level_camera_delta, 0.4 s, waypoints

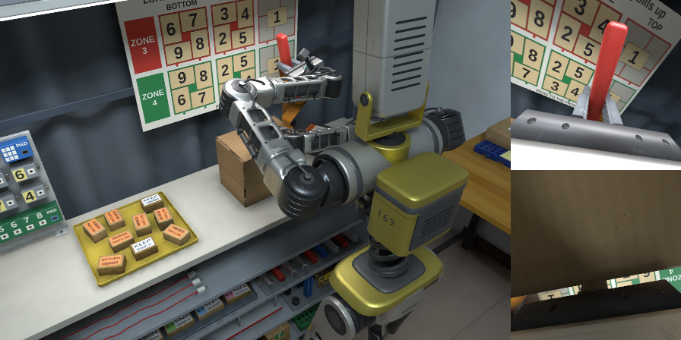R -27 688 1146, -55 30 78, -82 0 -57, 0. L 75 483 1229, -57 0 82, 80 -22 55, 22. Base. Camera 890, -2 59 81, 100 3 0

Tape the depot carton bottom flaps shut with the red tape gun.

R501505501499501499500 L460512473511499486478 B500500500
